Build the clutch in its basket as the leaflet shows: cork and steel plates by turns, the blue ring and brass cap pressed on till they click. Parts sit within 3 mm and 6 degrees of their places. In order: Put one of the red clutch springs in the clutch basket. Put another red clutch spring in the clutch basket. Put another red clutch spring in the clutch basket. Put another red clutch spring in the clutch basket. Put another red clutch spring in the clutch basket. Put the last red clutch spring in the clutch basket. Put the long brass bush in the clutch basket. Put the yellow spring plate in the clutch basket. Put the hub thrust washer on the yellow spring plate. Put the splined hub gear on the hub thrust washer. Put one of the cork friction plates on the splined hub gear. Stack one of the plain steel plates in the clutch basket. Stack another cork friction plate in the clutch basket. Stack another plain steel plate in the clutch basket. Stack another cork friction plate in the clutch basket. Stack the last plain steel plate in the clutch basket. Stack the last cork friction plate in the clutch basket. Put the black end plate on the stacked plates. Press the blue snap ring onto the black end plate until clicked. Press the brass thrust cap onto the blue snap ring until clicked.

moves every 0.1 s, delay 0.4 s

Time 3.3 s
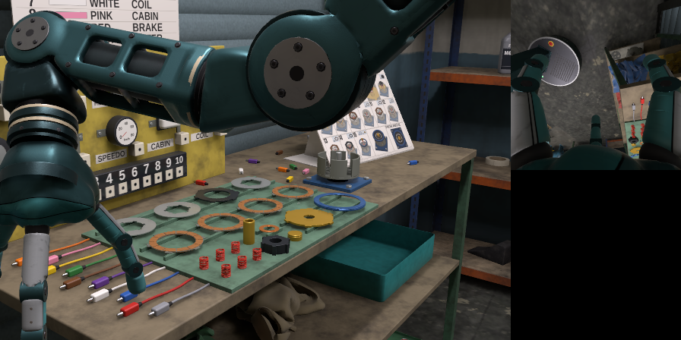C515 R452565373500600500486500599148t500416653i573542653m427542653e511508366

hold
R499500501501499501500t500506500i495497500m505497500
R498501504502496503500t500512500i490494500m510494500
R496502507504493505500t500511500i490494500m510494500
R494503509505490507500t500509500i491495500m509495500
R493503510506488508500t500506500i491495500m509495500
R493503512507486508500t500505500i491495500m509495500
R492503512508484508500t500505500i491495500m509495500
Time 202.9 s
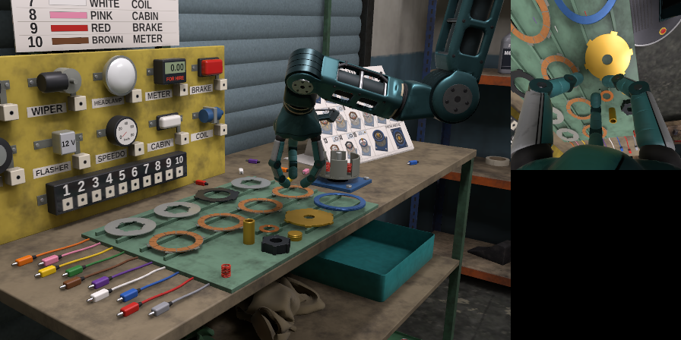C515 R518577521499600510512510401032t500469652i517510653m481511653e585531504

R477505457499483500500
R477505456499483500500
R477506456500483500500
R477507457500483501500
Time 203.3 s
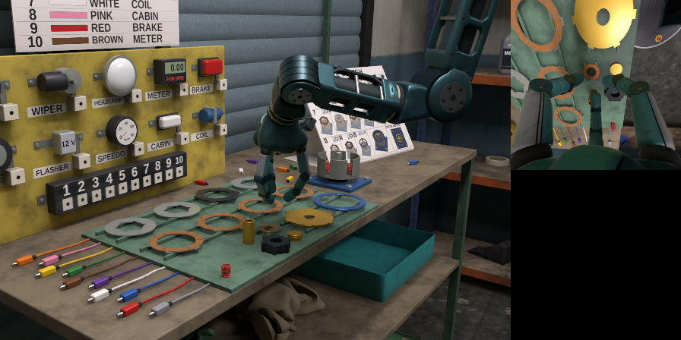C515 R509579503497600509538509408032t500469652i517510653m481511653e580529499

R477506457499484501500
R478506457499485500500
R480506461499486500500
R483506467499488500500
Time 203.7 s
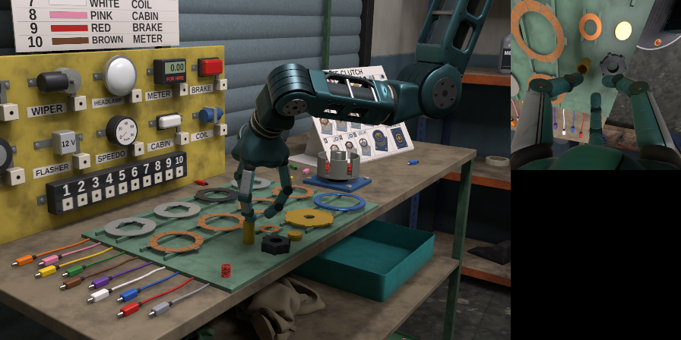C515 R499581484495600508559509420032t500469652i517510653m481511653e571526492

R488506477499491501500
R492505485499495501500
R497505494
R499503498500499500500
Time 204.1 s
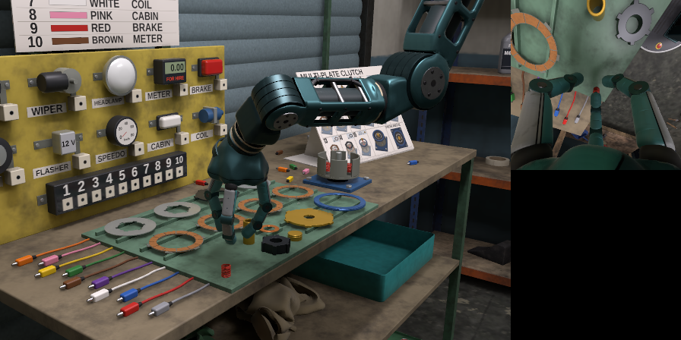C515 R490584468494600506575509434032t500469652i517510653m481511653e563521484

hold
hold
hold
hold
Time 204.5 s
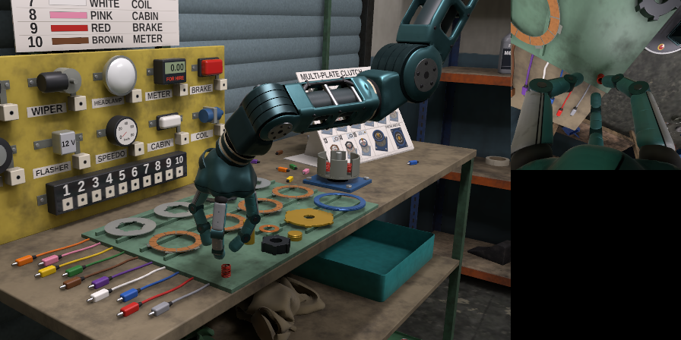C515 R487586462493600505579509439032t500469652i517510653m481511653e561519482

hold
R499507500t500504501i502501500m499501500
R499513501
R499515501t500505500i502501500
R500512500t500501499m500500499
R500509500t500504500
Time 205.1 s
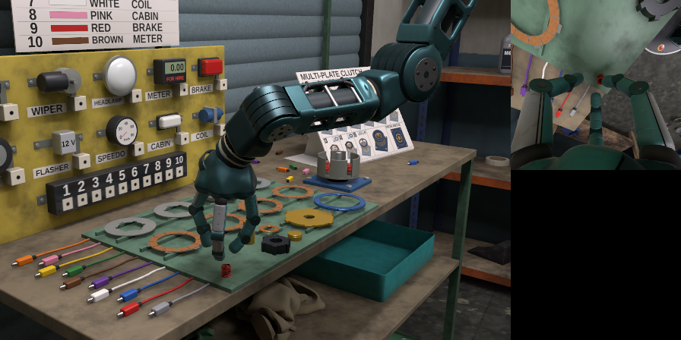C515 R487588462493600506579509440031t500470652i518510653m481511653e560518482

R500506499t500503500
Rm499500500
hold
hold
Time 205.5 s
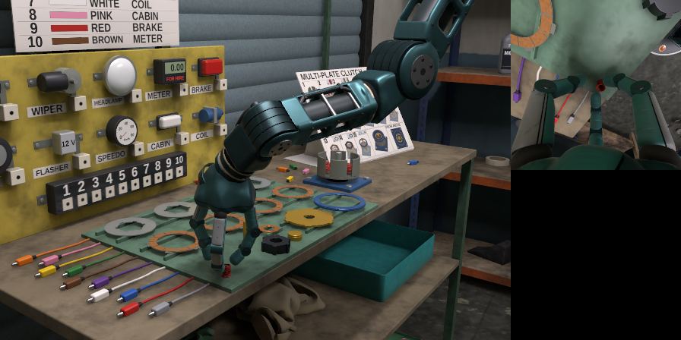C515 R487593462493600506579509440030t500474652i519511653m481511652e559517481

R500500501t500495500i497498501m503498501
hold
Rt500495500
Rt500496500i497498500m503498500
Ri497498500m503498500
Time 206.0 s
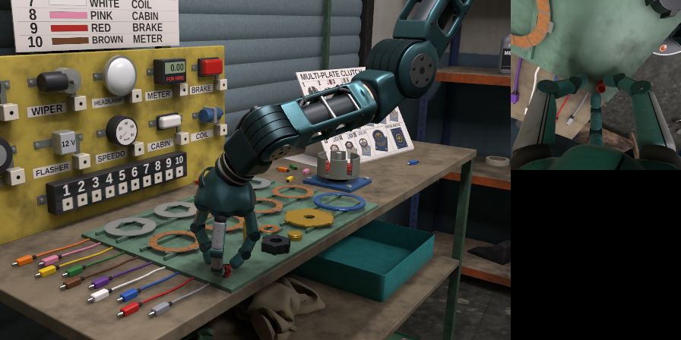C515 R487594462493600506579509440029t500476652i519511653m481511652e559517481

hold
Ri497498500m503498500
hold
Ri497498500m503498500
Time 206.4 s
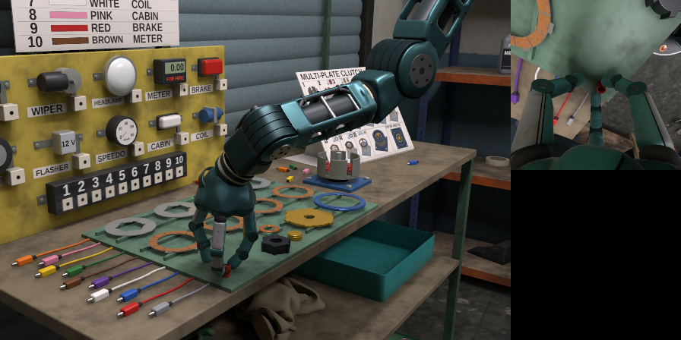C515 R487594462493600506579509440028t500469652i515509654m485509653e559517481

hold
Ri496498499m503498500
hold
R500500500
R500497500
R500494500
R500491500
R500488501
R503486506500501500500
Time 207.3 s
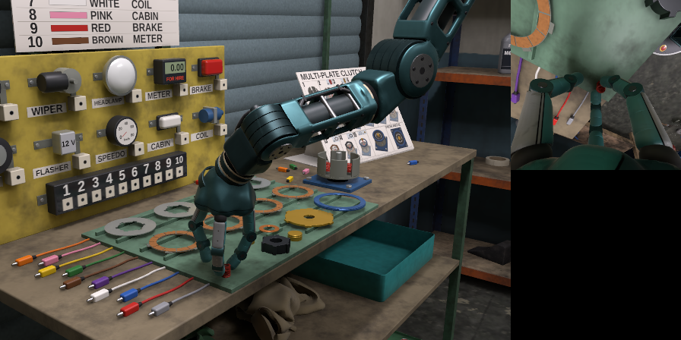C515 R487593462493600506579509440026t500469652i515508655m485509655e559517481

R507485514500502500500
R511485525500504500500
R515485534500505500500
R519486541500507500500
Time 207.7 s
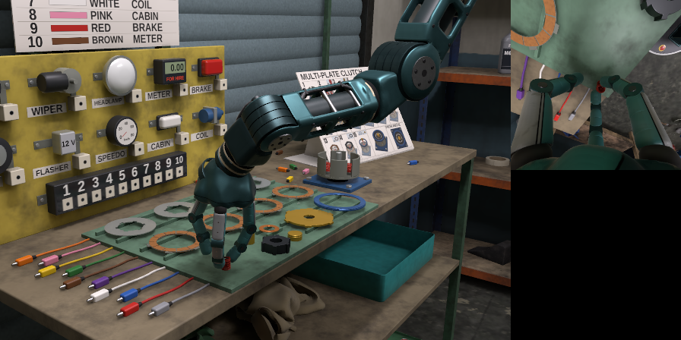C515 R487588463493600506579509439026t500469652i514508655m485509655e561519482

R521486546500508500500
R522486548500508500500
R522487549501508499500
R522489549501509499500
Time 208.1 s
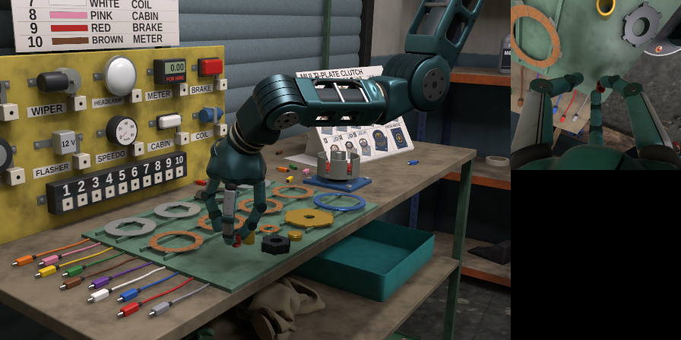C515 R493582476493600506575509434026t500469652i514508655m485509655e569525490

R521491549501510500500
R522493548500510500500
R522493548500510500500
R522494549501510499500
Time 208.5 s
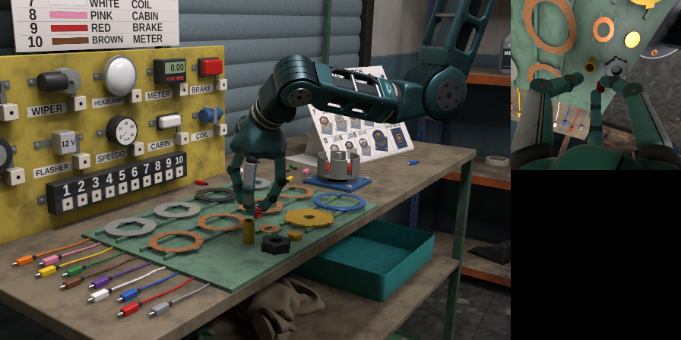C515 R502577496494600506566509426026t500469652i514508655m485509655e580529499

R522495549501511499500
R522496548501511500500
R522496548501511500500
R522496548501511500500
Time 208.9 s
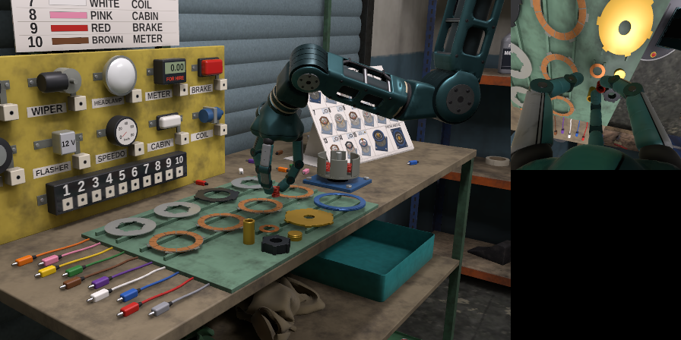C515 R512574516495600507555508417026t500469652i514508655m485509655e588531504

R521496549501512500500
R522497549501512500500
R522497548501511500500
R522497548501511500500
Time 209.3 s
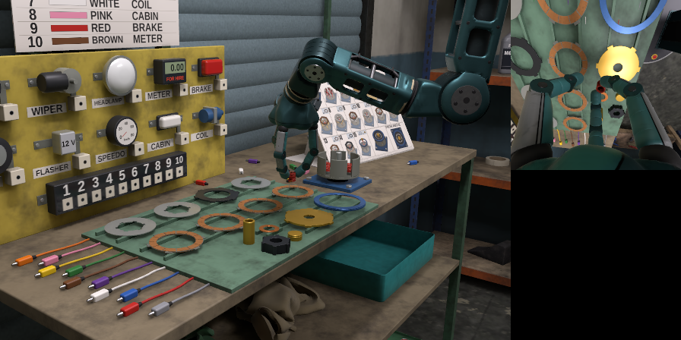C515 R520572533496600507543508410026t500469652i514508655m485509655e593532506

R521497549501511499500
R522498549501511499500
R521498549501511500500
R521498549501510500500
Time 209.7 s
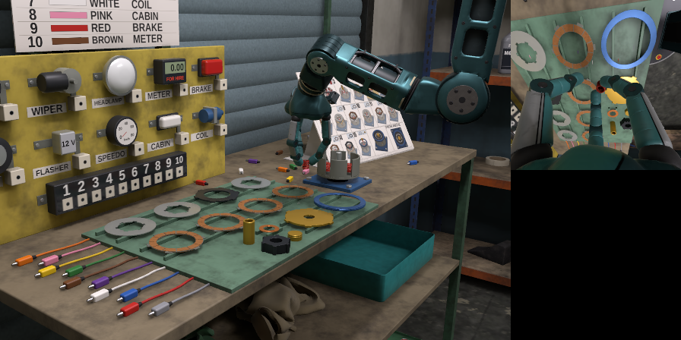C515 R530571556497600508525509404026t500469652i514508655m485509655e594532508

R521498549501510500500
R522499549500510500500
R522500549501509500500
R522501549501508499500
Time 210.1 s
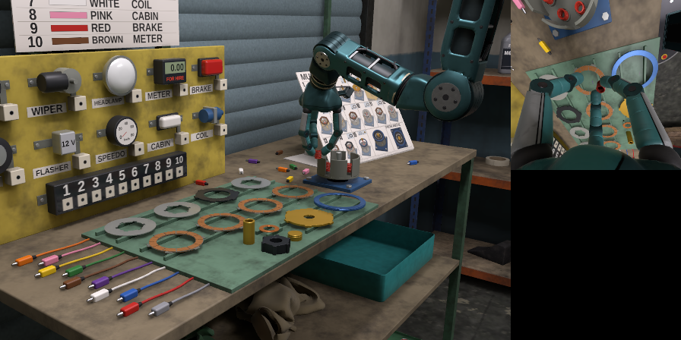C515 R539570576499600509510509401026t500469652i514508655m485509655e591531513

R521503548501508499500
R519505543501508500500
R516506537501506500500
R512507526501504500500
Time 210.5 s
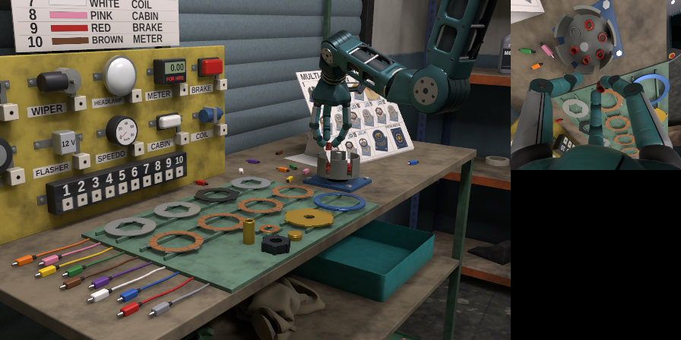C515 R549570596500600508497508400026t500469652i514508655m485509655e587529523

R507507516501503500500
R503506507
R501504503
hold
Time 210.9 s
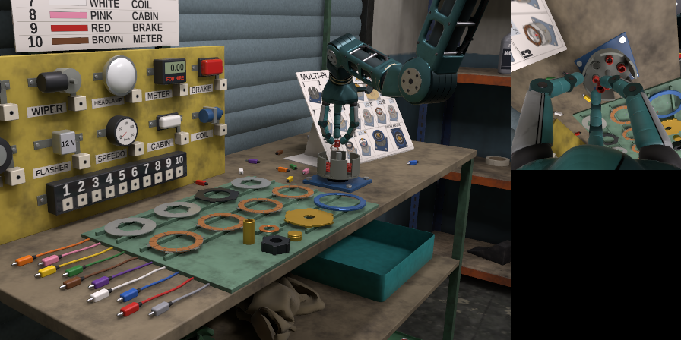C515 R556573612501600509488509401026t500469652i514508655m485509655e585526532

R500501499
hold
hold
hold
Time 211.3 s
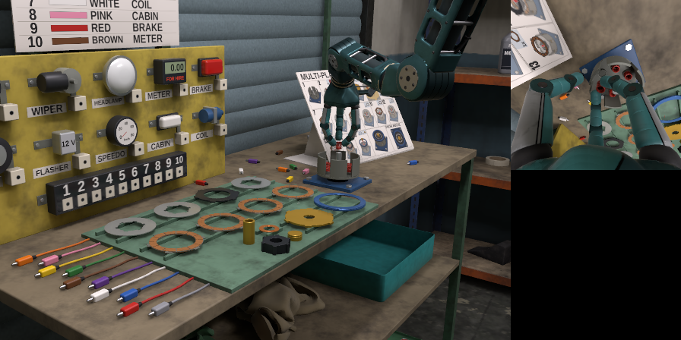C515 R557575614501600509487509401026t500469652i514508655m485509655e585526534

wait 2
R500508500501500500500
R500516499502500500500
R500521499
R500518500
R500514500
R500509500
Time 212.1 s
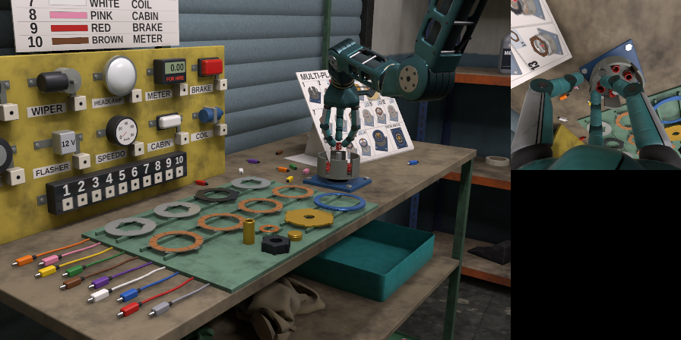C515 R557577614501599510487510401026t500469652i514508655m485509655e585526532

R500507500
R500504500
R500503500
R500502500
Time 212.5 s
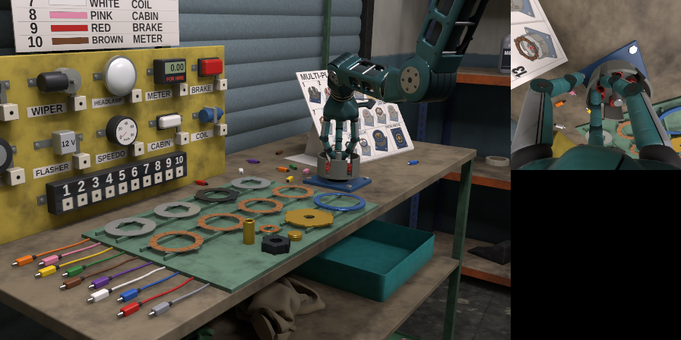C515 R557584614501599511487511401026t500469652i514508655m485509655e585527532

hold
hold
hold
R500502500
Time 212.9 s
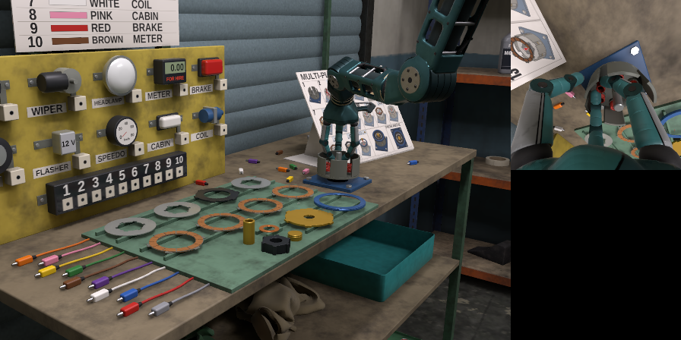C515 R557586614501599511487511401026t500469652i514508655m485509655e585526532

R500503500
hold
hold
hold
hold
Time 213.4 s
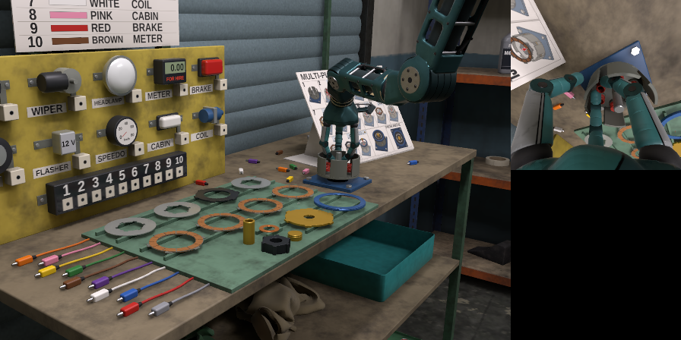C515 R557586614501599511487511401026t500469652i514508655m485509655e585526532

hold
R500499499
R500498499
R500498500
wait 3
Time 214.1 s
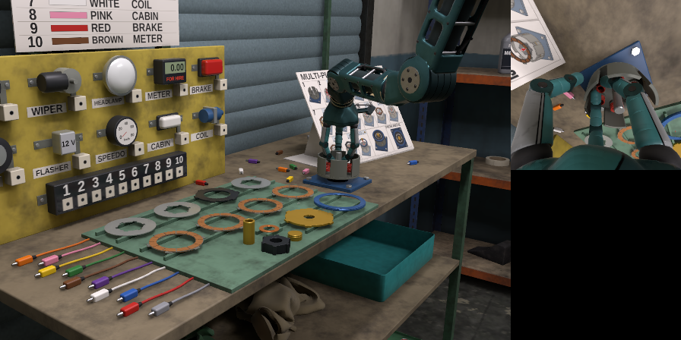C515 R557586614501599511487511401026t500469652i514508655m485509655e585527532

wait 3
R499501500
R499502500
R500502500
hold
hold
